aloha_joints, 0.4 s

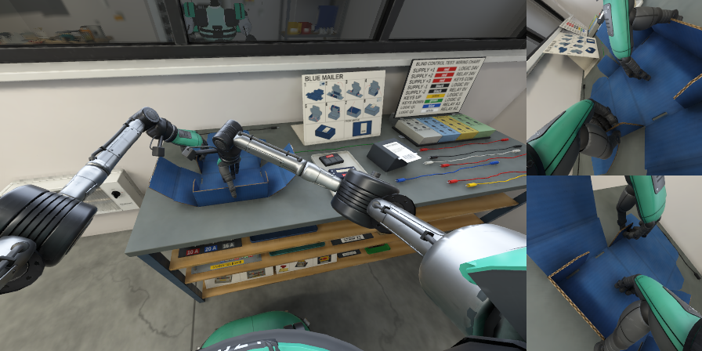R joints 62 12 -63 77 43 -87 41, 525 10 37, -33 -8 -94, 92 20 -34, 96, tips 16 -11 122, 21 106 124, 4 105 126, -13 107 122, -28 104 102. L joints 70 14 -44 38 74 -67 -77, 678 125 56, 24 7 -97, -19 98 2, 0, tips 18 -46 119, 22 -58 123, 4 -62 123, -12 -71 122, -28 -73 109. Torso joints 291. Base. Head -12 41. Camera 113 -16 498, 68 -15 -71, -20 -98 2
[1.214, 0.239, -0.769, 0.656, 1.298, -1.165, -1.340, 0.00, 0.018, -0.046, 0.119, 0.022, -0.058, 0.123, 0.004, -0.062, 0.123, -0.012, -0.071, 0.122, -0.028, -0.073, 0.109, 1.088, 0.218, -1.093, 1.342, 0.751, -1.514, 0.710, 1.00, 0.016, -0.011, 0.122, 0.021, 0.106, 0.124, 0.004, 0.105, 0.126, -0.013, 0.107, 0.122, -0.028, 0.104, 0.102, 0.291, 0.000, 0.000, 0.000, -0.201, 0.720]

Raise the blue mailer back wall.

[1.200, 0.258, -0.768, 0.707, 1.297, -1.170, -1.324, 0.00, 0.021, -0.064, 0.109, 0.021, -0.050, 0.119, 0.005, -0.053, 0.119, -0.012, -0.072, 0.122, -0.028, -0.074, 0.109, 1.080, 0.207, -1.097, 1.296, 0.769, -1.518, 0.693, 1.00, 0.014, -0.008, 0.123, 0.021, 0.105, 0.124, 0.001, 0.109, 0.127, -0.012, 0.107, 0.122, -0.028, 0.105, 0.102, 0.290, 0.000, 0.000, 0.000, -0.200, 0.720]
